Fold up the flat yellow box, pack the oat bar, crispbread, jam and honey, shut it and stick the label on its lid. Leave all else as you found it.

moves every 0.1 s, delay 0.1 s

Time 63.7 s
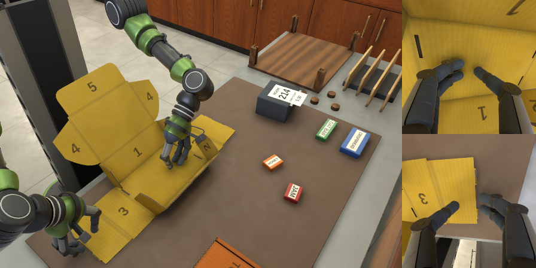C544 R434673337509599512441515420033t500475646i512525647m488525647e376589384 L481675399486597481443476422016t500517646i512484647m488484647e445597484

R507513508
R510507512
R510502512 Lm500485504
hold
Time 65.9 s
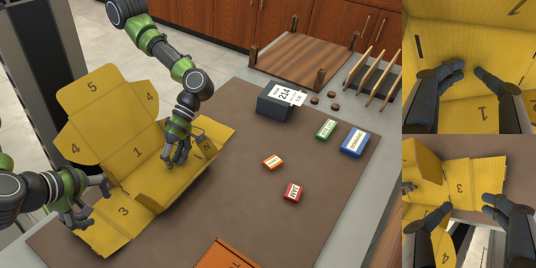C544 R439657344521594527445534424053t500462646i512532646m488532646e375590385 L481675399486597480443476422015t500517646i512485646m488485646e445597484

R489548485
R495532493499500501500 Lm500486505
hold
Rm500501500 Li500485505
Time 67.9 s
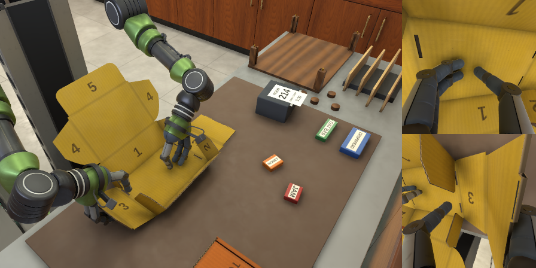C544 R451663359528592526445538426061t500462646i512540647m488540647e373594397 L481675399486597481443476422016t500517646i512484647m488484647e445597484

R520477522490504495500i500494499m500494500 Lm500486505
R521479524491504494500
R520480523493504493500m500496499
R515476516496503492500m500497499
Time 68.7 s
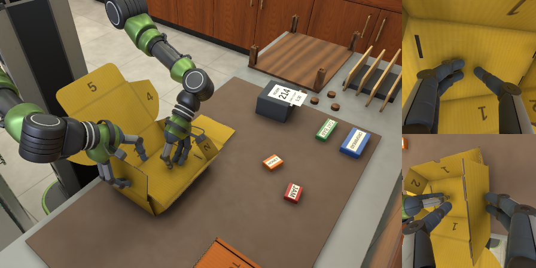C544 R458645368541590512444535425058t500461646i512536647m488536646e364597409 L481675399486597481443476422015t500517646i512484647m488484647e445597484

R463480457 L501471503500499501500i500484504
R466492447502500498500 L509451509503495504500
R471502442503501496500m500501500 L517440515506489508500t500503500i500499499m500500499
R482515437504503490500m500501500 L521447522507480517500t500511500i500501497m500500496
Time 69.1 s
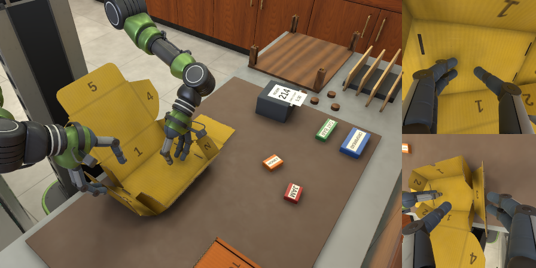C544 R447639353542589515445539426060t500461646i512538647m488537646e365596402 L483666400484597482445476420029t500517646i512470651m488471651e443598486

R492523437505504486500 L521462524507473526500t500519500i500494496m500493496
R499521453504504488500m500501500 L517478521504469533500t500525500i500484497m500483497
R501512474 L513489517502468536500t500527499i500477498m500476498
L509495516501467536500t500528499i500473499m500473499
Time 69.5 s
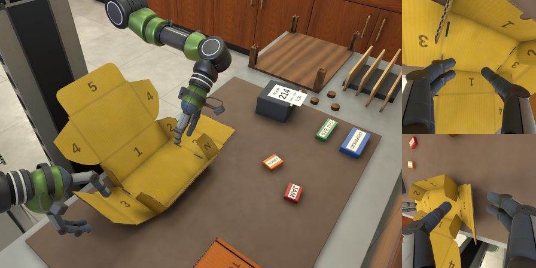C544 R445645335555582518449550430060t500461646i512539647m488538646e369592388 L489653407462590480480471407058t500538646i512463647m488463648e445597487

L507496517501467536500t500528499i500474499m500472499
L505497518502467537500t500524500i500480500m500480500
L503498518501468538500t500515500m500488500
L503500516500469539500i500491500m500493500
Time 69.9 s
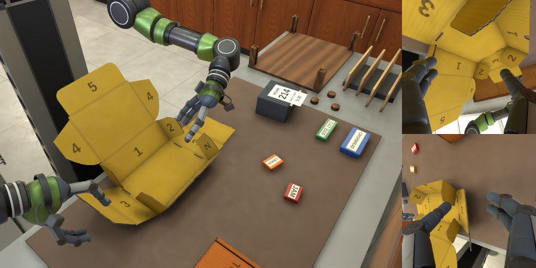C544 R445646334555581518448550431061t500461646i512539647m488538646e369592388 L491651412438569462528474408121t500571646i512433647m488432647e445598489

R499500500500500499500 L503501514498470539500i500495500
L503502512498471539500
R499500501 L502502512498472537500
R499500501500500500500 L501501509499480526500
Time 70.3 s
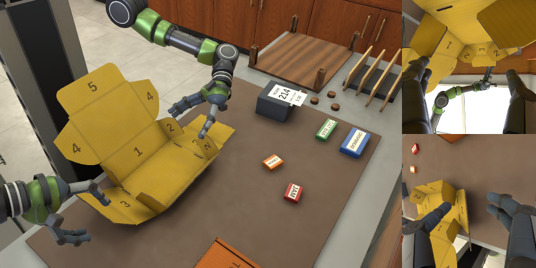C544 R445646334556581518449551431061t500461646i512539647m488538646e369592388 L492651416432538438566494425126t500574646i512427647m488427647e442598491

L500501505499489514500
hold
hold
hold
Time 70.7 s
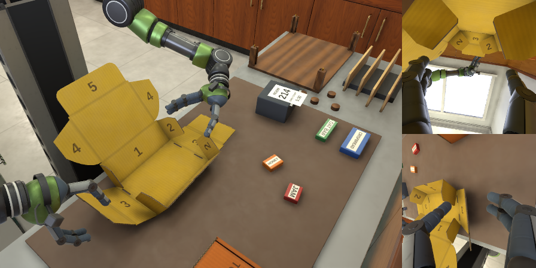C544 R445646334556581518449550431061t500461646i512539647m488538646e369592388 L492651417435525428575506435126t500574646i512427647m488427647e441598491

hold
hold
L498499501
R498499502 L497499502
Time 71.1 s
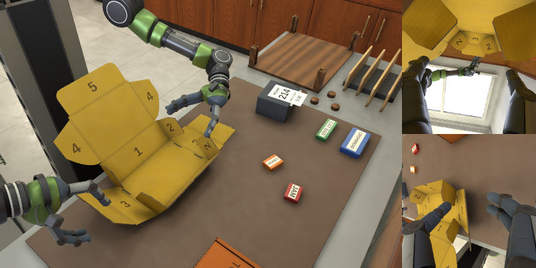C544 R445646334556581518449550431061t500461646i512539647m488538646e369592388 L492651417435525428575506434126t500574646i512427647m488427647e440598492

L497499502
L498499502
R499499501
hold
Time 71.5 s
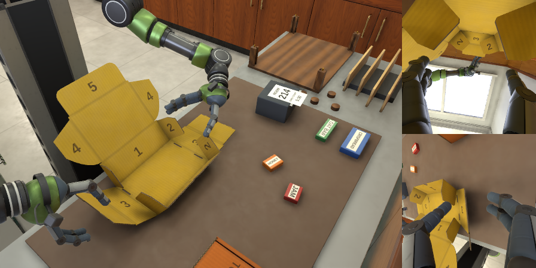C544 R445646334556581518449550431061t500461646i512539647m488538646e368592389 L492651418435525428575506434126t500574646i512427647m488427647e440598492

hold
L500508503500495500500
L500516504501491500500
L499520503501491500500
L499517501500494500500t500497500i500503500m500503500
L499511499t500494502i500505501m500504501
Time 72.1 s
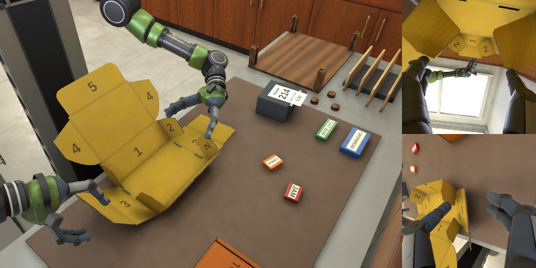C544 R444646334556581518449550431061t500461646i512539647m488538646e368592389 L492655418441525423580507441126t500574646i512427647m488427647e438598492

Lt500484504i500514504m500511503
Lt500473505i500522505m500519504
L499503499t500473504i500523505m500520504
L498503499501500500500t500480501i500519503m500516502
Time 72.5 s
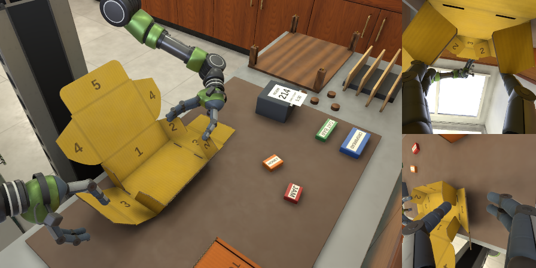C544 R444646334556581518449550431061t500461646i512539647m488538646e369592389 L492657418442525423581507442097t500554650i512439649m488442650e438598492

R499500499 L498503498500500500500t500488498i500514500m500511499
R494505491 Lt500492498i500510499m500508499
R489512483500499500500 Lt500492497i500509498m500508498
R489522483503499498500 L497502499t500494496i500507497m500507497
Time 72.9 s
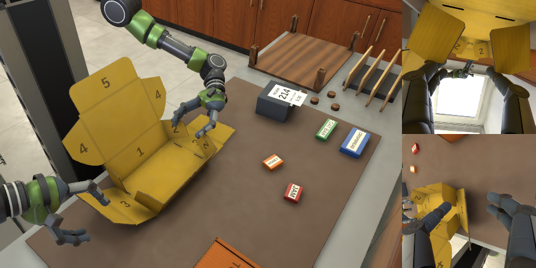C544 R444647333556581518449550431061t500461646i512539647m488538646e369591386 L492657417442525423581509442064t500537649i512456650m488456650e439598492

R494530490506499496500 Lt500500498i500501498m500502498
R498535497508500494500 L497502499500500500500t500508499i500495499m500495498
R500535501508500494500t500497500i500502500m500503500 Lt500504499i500500499m500501499
R504522507 L497502500t500510499i500495499m500495499
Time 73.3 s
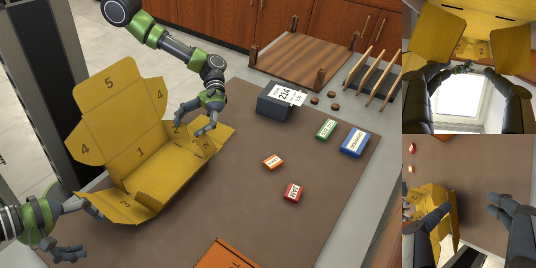C544 R442657329559577524452557434061t500461646i512539647m488538646e372586375 L492657417442525423581509442061t500537647i512459648m488458648e439598492

R508507513t500498500 L498503500t500506499i500499499m500500499
R512495519 Lt500516499i500489499m500490499
R513489521499500501500t500497500i500504500m500503500 L498503500t500508499i500495499m500498499
R514488522m500503500 L498503499t500510499i500492499m500496499
